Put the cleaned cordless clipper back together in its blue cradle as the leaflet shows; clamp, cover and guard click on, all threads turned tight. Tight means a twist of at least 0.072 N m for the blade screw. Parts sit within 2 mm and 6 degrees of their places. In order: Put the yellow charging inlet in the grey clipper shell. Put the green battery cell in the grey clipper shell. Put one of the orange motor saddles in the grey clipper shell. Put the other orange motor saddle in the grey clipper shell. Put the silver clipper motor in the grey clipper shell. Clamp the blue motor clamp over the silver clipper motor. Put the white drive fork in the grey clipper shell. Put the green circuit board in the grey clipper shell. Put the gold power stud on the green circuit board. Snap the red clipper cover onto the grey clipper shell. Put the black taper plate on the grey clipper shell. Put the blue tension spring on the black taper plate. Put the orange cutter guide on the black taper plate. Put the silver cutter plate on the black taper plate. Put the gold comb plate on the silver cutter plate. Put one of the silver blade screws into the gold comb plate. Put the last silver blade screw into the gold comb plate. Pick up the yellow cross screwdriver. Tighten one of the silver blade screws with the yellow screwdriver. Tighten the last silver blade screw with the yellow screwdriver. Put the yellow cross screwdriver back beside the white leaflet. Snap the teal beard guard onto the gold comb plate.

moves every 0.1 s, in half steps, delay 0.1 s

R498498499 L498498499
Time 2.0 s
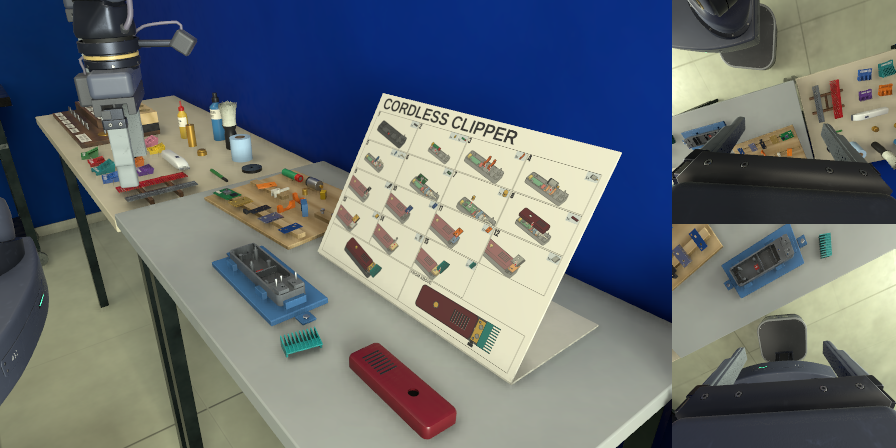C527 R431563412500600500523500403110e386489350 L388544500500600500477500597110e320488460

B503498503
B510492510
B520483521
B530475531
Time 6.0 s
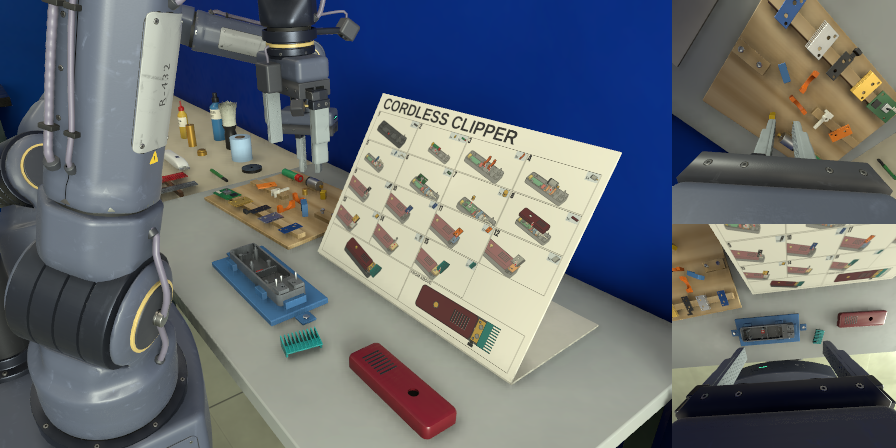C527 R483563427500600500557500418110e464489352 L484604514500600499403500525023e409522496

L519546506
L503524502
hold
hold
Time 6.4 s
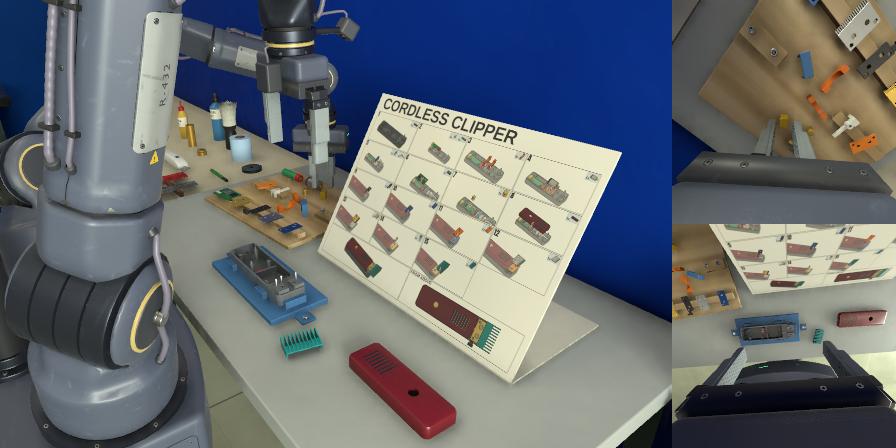C527 R483563427500600500557500418110e464489352 L488613515500600500402500521023e416528498

hold
hold
hold
L497496496
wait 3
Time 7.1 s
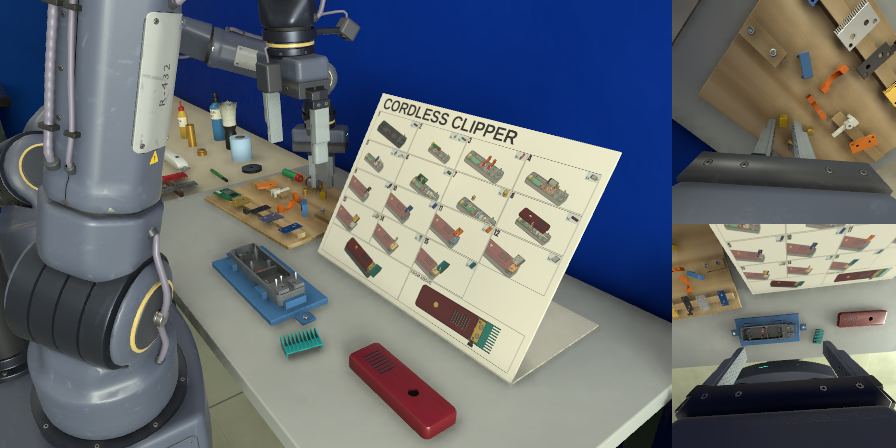C527 R483563427500600500557500418110e464489352 L488612515500600500402500521023e416528498

L501510498500496500500
L501520498500494500484
L499516497
L498506499
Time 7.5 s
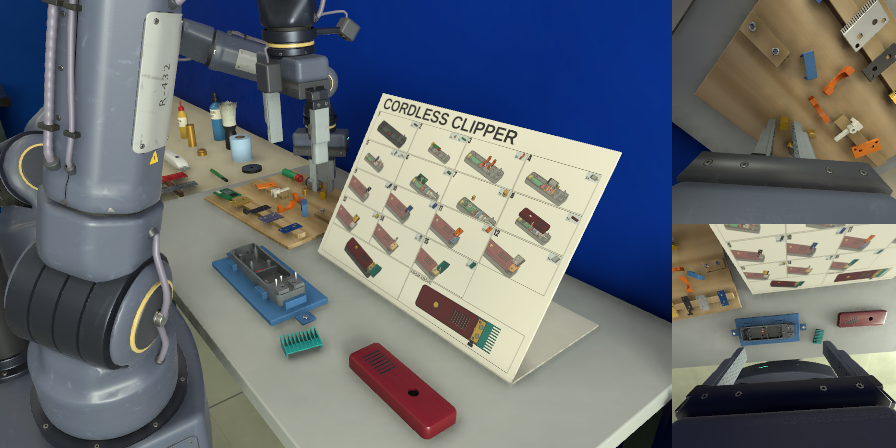C527 R483563427500600500557500418110e464489352 L489615515500600500402500518023e416529498

L498500499
hold
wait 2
L499498497502500501496
hold
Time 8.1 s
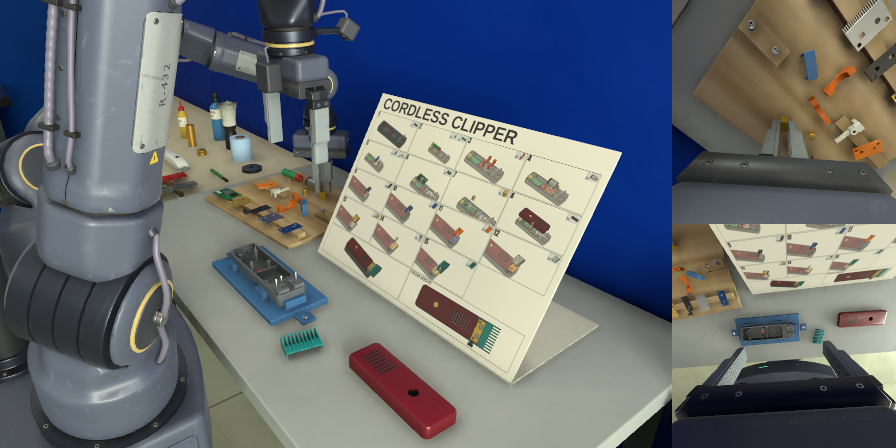C527 R483563427500600500557500418110e464489352 L489615515500600500402500518011e417529498

L499498497500500500500
hold
R500502496500502500460 L498494499
R509512480500516500460 L498468499
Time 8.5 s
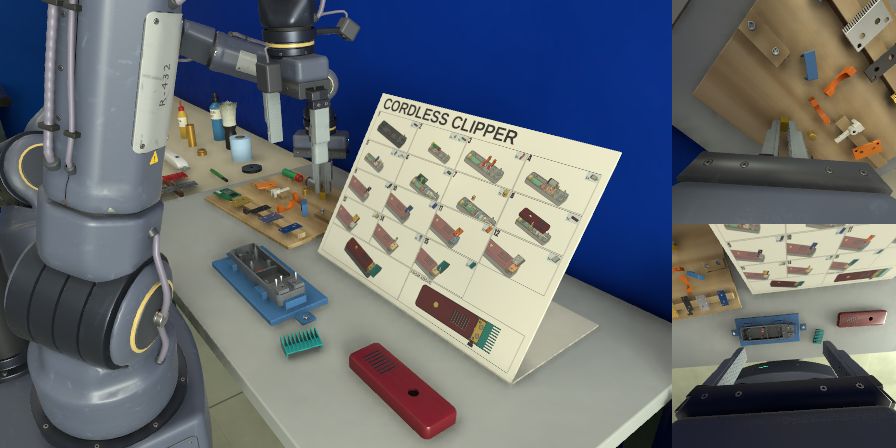C527 R483563427500600500557500418110e464489352 L489615515500600500402500518011e417529498

R520524461500530500460 L499436497
R526530450500538500500 L496416491e486472488
R526532450500538500500 L490418481500502500500
R525530452501538498469 L478442458497514501500
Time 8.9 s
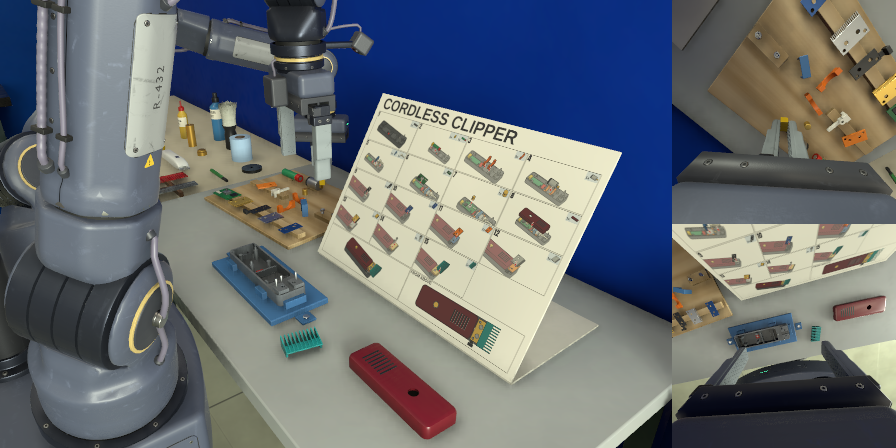C527 R486567420500600500541500409099e464489348 L488604514500600500402500518011e415525496

R526530450501538498500 L467468429496526503500
R524530449500538500500 L458490410496532503500
R525532452500538500500 L454498406495532502500
R526532453500538500500 L452502405495532502500e465474489
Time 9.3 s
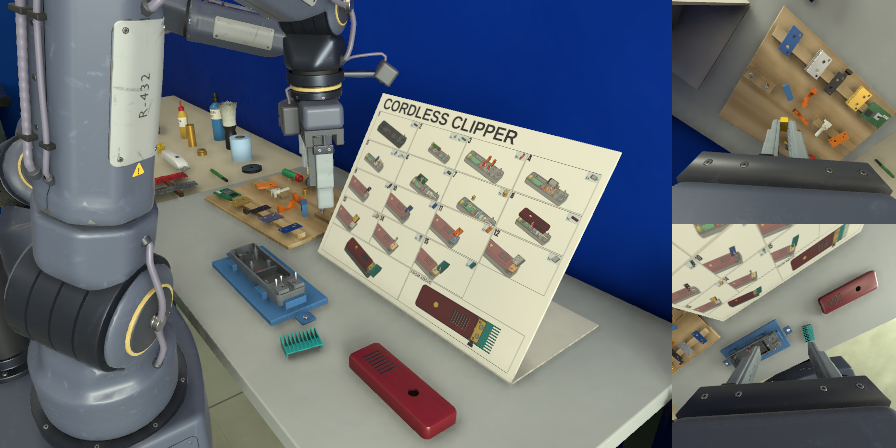C527 R492574410500600500514500401068e463489342 L482596501499600499406500534011e408516492

R526532450500538500500 L452502402495532502500e469476490
R526532450500538500500 L453502400495532504500e476478486
R525530452500538500500 L452500402495532504500
R525530452500538500500 L452500405495532504500
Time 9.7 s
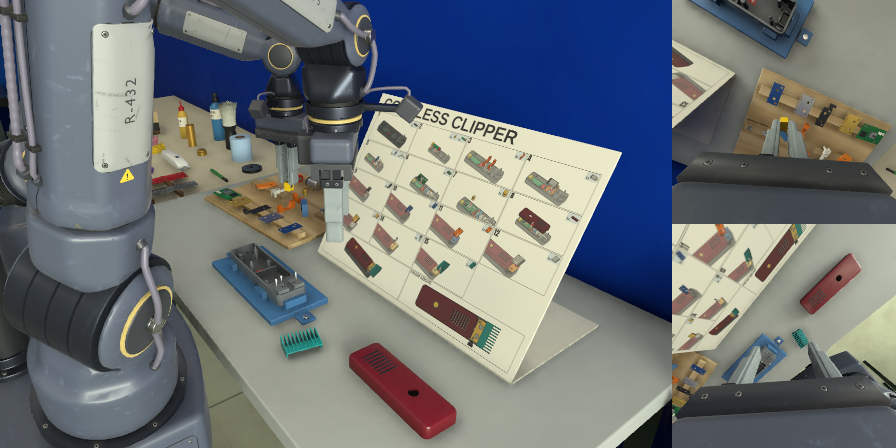C527 R497581400500600500486500401068e463489338 L472597481497600496416500555011e401510489

R525530452501538498500 L451500404495532504500
R526532450501540498500 L452502402495532504500
R526532450500540500500 L454506406496530503500e499490490
R525532452500538500500 L462524421496526503500
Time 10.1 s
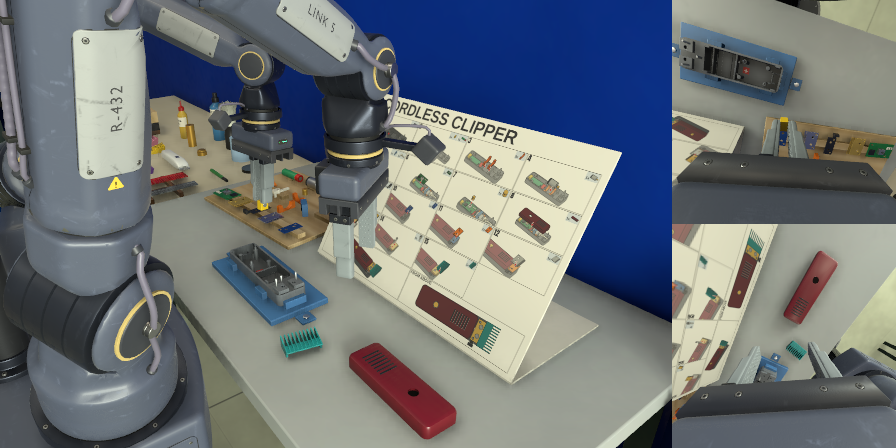C527 R503588390500600501459501409068e463490335 L462598461493600494431499573011e398506485

R525532452498538499500 L469542441496520503500
R525532452498538499500 L482548467
R524532454500538500500 L493542487
R524532454500538500500 L498526499500502500500
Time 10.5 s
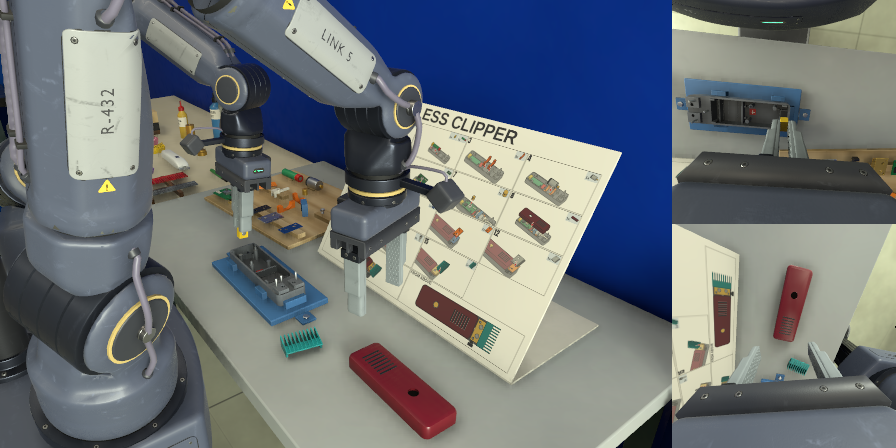C527 R508595380500600500435500424068e464490336 L456605449491599494443500582011e402507485

R521536459500536500500
R516550468501526498500
R511564476499516497500 L498498499
R504560489498506499500
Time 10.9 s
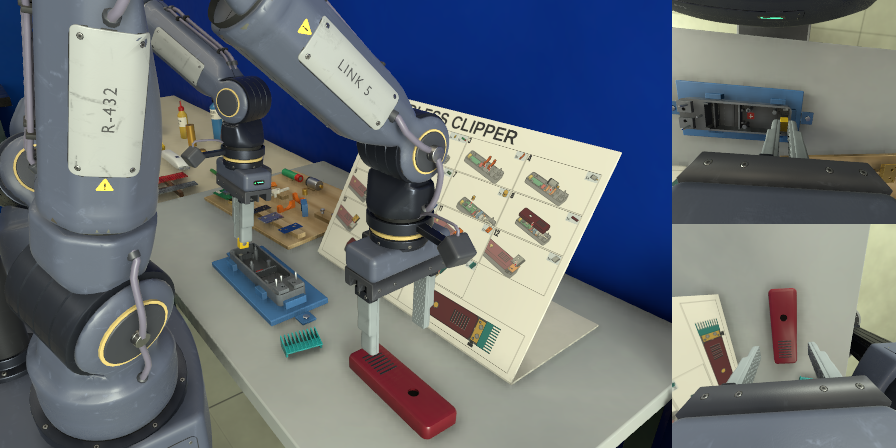C527 R513604372500600501418500443068e468490339 L456608448491599494443500582011e404508486

R500550496
R498526499
hold
hold
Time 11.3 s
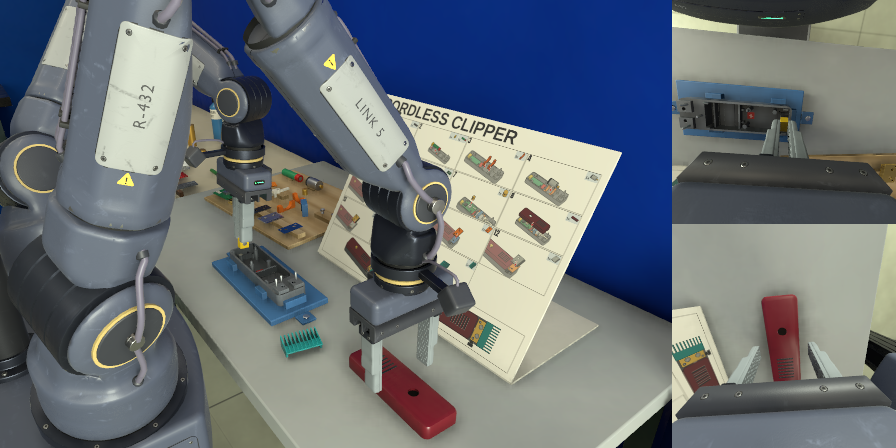C527 R514614370500600500417500445068e474492346 L456608448491599494443500582011e404508486

hold
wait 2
L497500501
hold
hold
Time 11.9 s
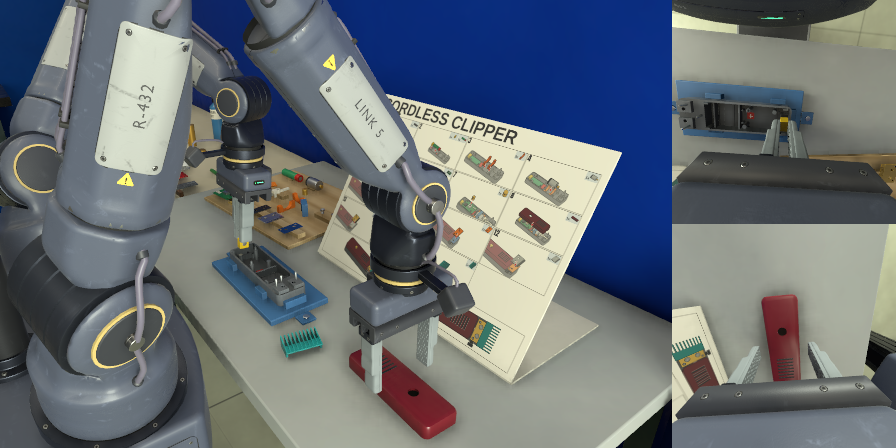C527 R514614370500600500417500445068e474492346 L456608449490599494443500582011e404508486

hold
L500500500
hold
L498502499
L498506499
L498510499
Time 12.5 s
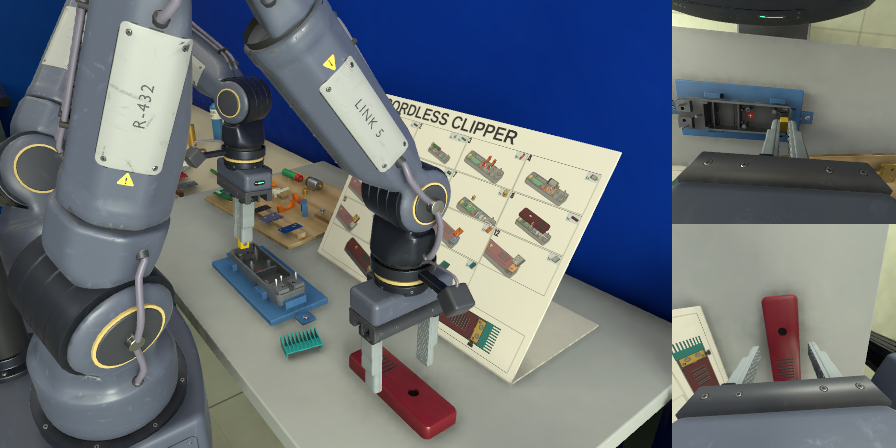C527 R514614370500600500417500445068e474492346 L456609449491599494443500582011e404509486

L497510501
L496508503
L497510501
L498510499
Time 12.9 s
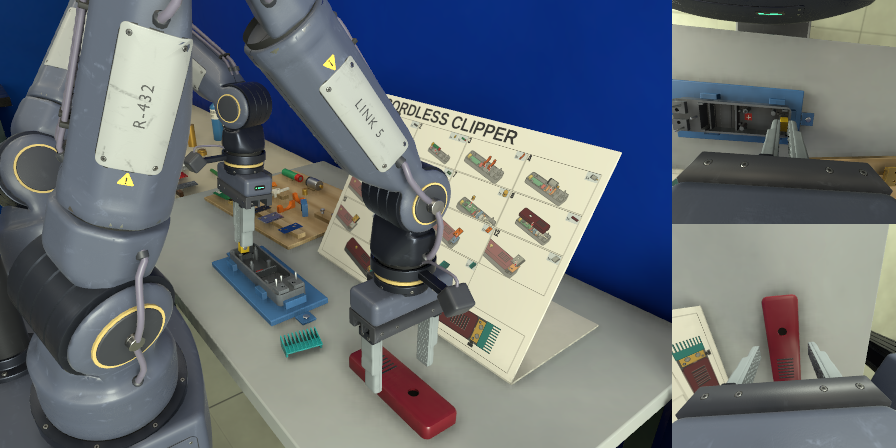C527 R514614370500600500417500445068e474492346 L456611449490599494443500582011e405509487

R498498499 L500504500502500497500
L500500500504500493500
L497500498510500487500
L497502498511500485500
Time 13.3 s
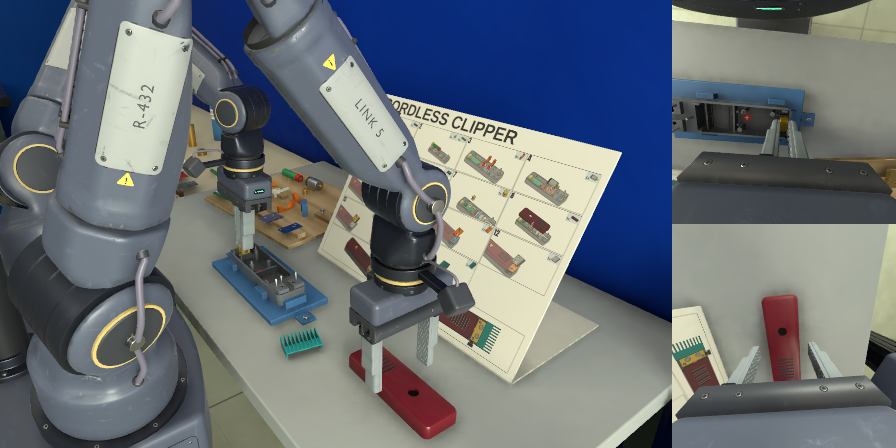C527 R514614370500600500417500445068e474492346 L456612449493600495443500582011e406509486

L497502498506500490500
L498502499
L498502499
hold
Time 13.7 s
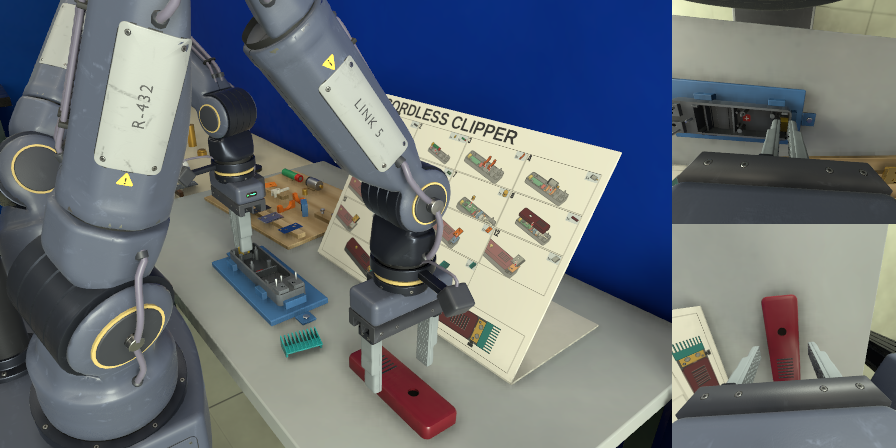C527 R514614370500600500417500445068e474492346 L455613449500600500443500582011e404507484

hold
L498500499500500500510
L498500499500500500505
hold
hold
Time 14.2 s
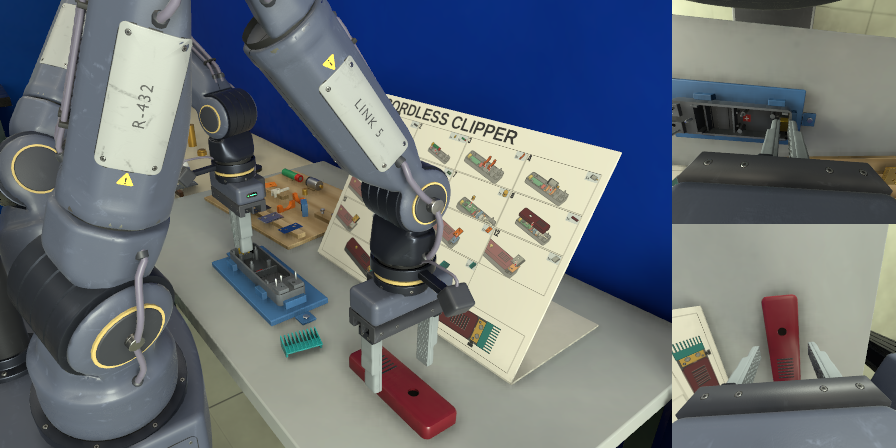C527 R514614370500600500417500445068e474492346 L456613449500600500443500582019e404507484

L497486501
L498456499e470486492
L500436509500502500500e455482491
L501440526500510500500
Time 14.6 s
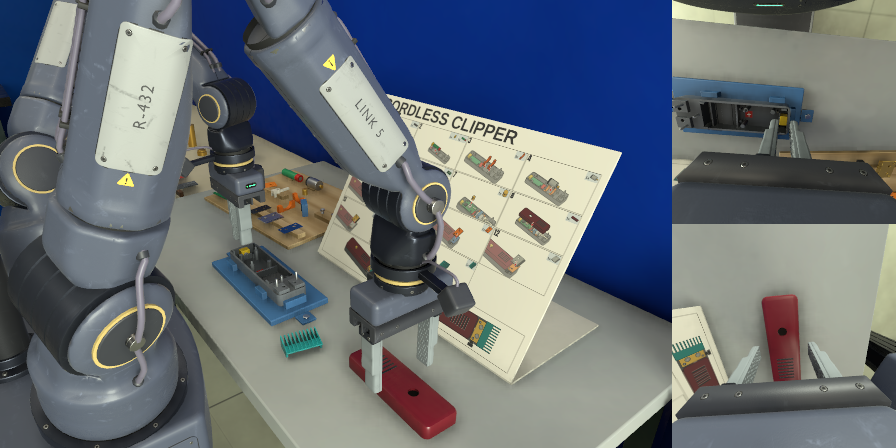C527 R514614370500600500417500445068e474492346 L456607449500600500443500582016e401505483

L504458546500520500514
L507480566500528500500
L509494578500534500500
L509500586500538500500
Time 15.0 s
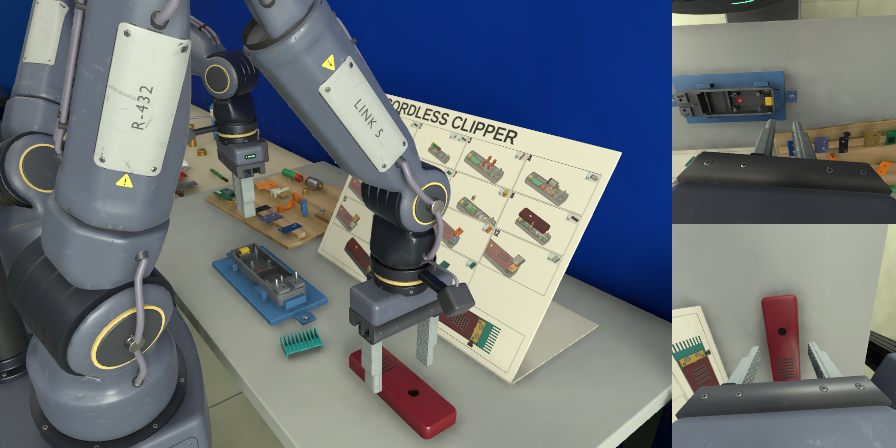C527 R514614370500600500417500445068e474493345 L457600460500600500457500590030e393504483

L509500583500538500500
L508500585503536499500
L509500586503536499500e490528531
L509502586502538501500
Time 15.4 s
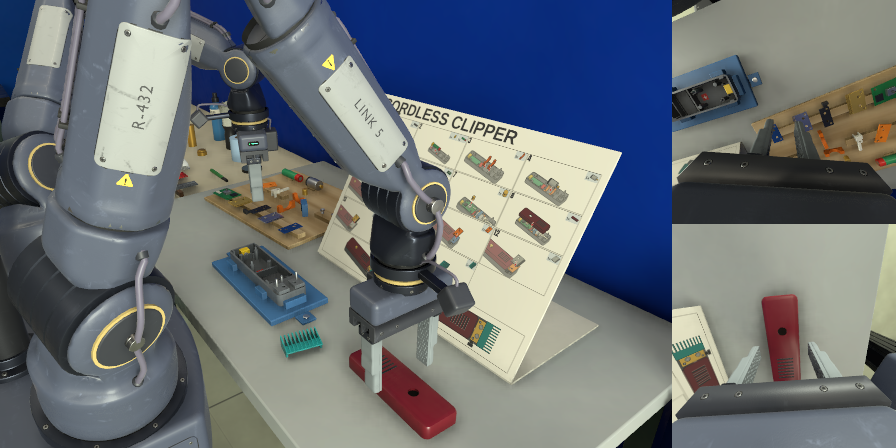C527 R514614370500600500417500445068e474493345 L459600478500600500482500598030e389507488

L509502586500538500500
L509500583501536498500
R498498499 L507500582501536498500
L510500581502536501500
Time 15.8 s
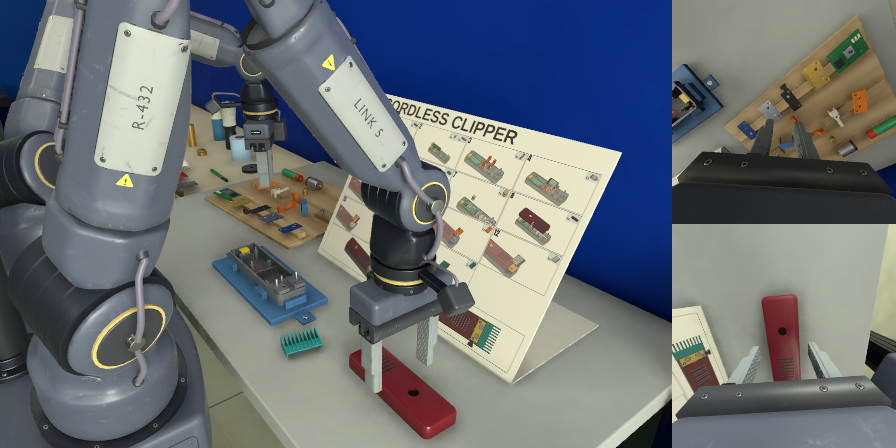C527 R514614370500600500417500445068e474493345 L462601496500600499509501600030e388514495

L510502584502536501500
L510502581500536500500
L508500585501538498500e508542530
L510500581503536499500e512542527
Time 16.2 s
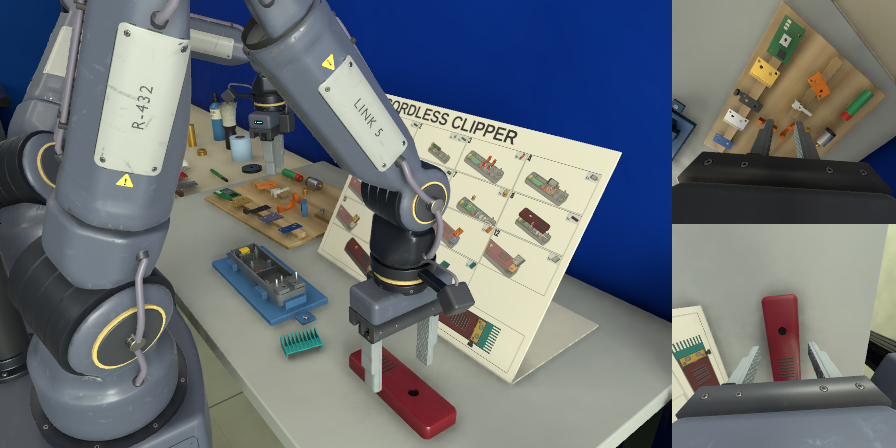C527 R514614370500600500417500445068e474492345 L464601514500600499535501594030e389521500

L509500583503536499500
L510500581500536500500
L510500581500536500500
L511502582503538499500
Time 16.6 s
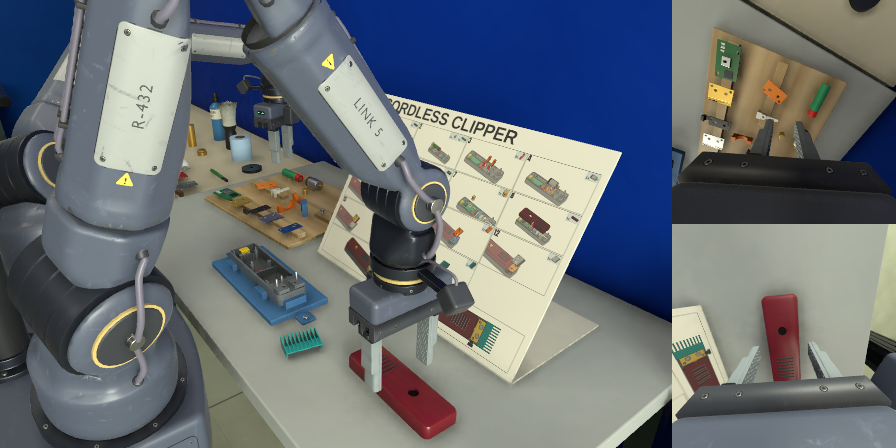C527 R514614370500600500417500445068e474492345 L466601531500600499559501581030e392530506

L509510574503534499500
L507530557501526498500
L505544537502516501500
L500548516
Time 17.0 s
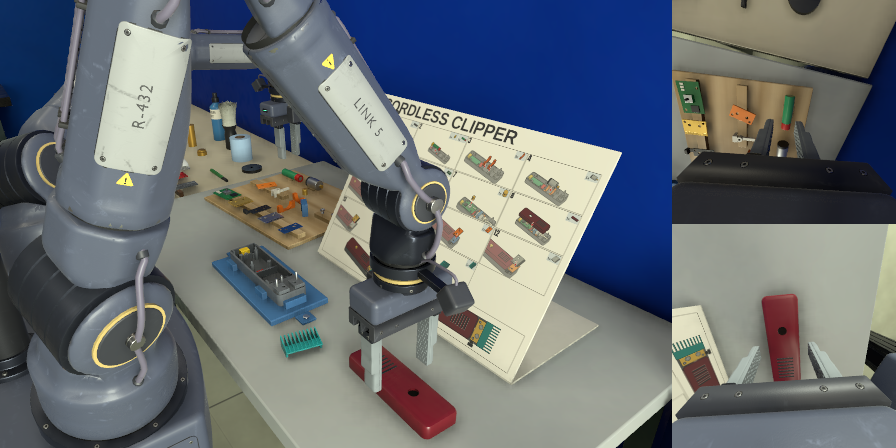C527 R514614370500600500417500445068e474492345 L469606546500600499575500566030e399538509

L499534502
L498518499501500498500
hold
L499498497
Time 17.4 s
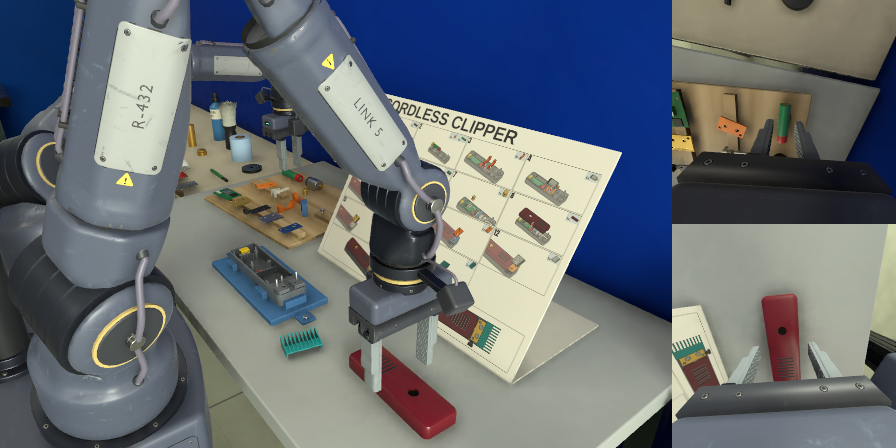C527 R514614370500600500417500445068e474492345 L469612547500600500576500565030e400542510

hold
L499502497
L499514497e500514504
L499524497e501520507
L499526497
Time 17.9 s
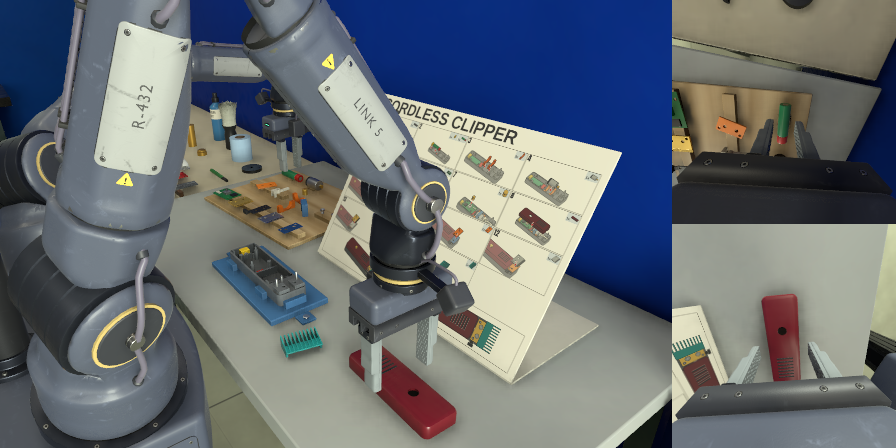C527 R514614370500600500417500445068e474492345 L469614547500600500576500565030e400543510

L499518497
hold
L499500497
L499498497500500500480
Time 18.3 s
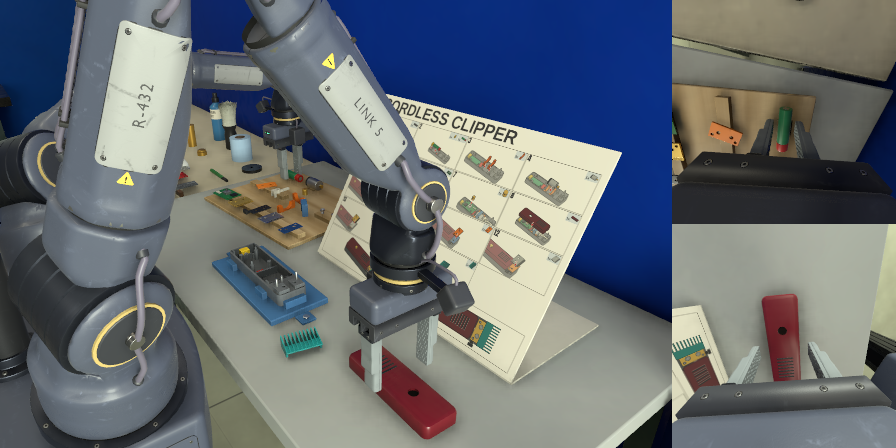C527 R514614370500600500417500445068e474492345 L469618547500600500576500565030e400545511

hold
hold
hold
hold
hold
